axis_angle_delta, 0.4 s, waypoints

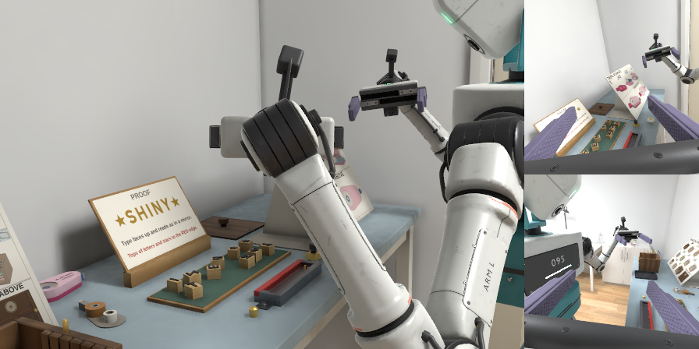R 347 -77 314, -36 92 -17, 93 35 -12, 128. L 317 353 304, 60 -79 -10, -80 -61 -3, 128. Base. Camera -150 986 391, 60 -78 -18, -79 -61 -3

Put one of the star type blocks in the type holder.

right position: 0.0 0.0 0.0; rotation: -0.05 -0.90 -0.44 0.1
left position: 0.0 0.1 0.0; rotation: -0.07 -0.05 -1.00 0.1
base: 1.8 0.1 11.0
